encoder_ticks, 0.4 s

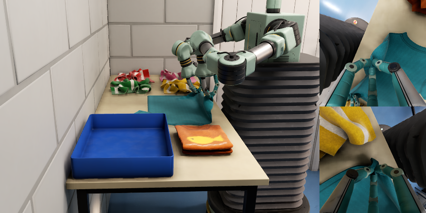R joints 65 32 -77 113 -133 128 96, 344 -125 42, -38 -1 -93, -45 87 18, 3, tips 0 -5 146, 9 6 145, -9 8 146. L joints 70 41 -70 128 -134 132 95, 337 169 106, -21 -1 -98, 53 84 -12, 2, tips 0 7 147, 7 -7 147, -9 -6 146. Torso joints 322. Base. Camera 639 1539 506, -6 -95 -31, -100 6 1
2793,2416,1173,3332,535,3500,3140,3,0,-5,146,9,6,145,-9,8,146,2845,2516,1251,3504,518,3554,3125,2,0,7,147,7,-7,147,-9,-6,146,322,0,0,2048

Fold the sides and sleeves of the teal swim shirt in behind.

2770,2422,1186,3378,521,3512,3169,43,0,27,120,-25,-14,112,29,-16,108,2820,2517,1274,3548,504,3578,3148,47,0,-27,120,-30,18,107,28,16,109,322,15,0,2047
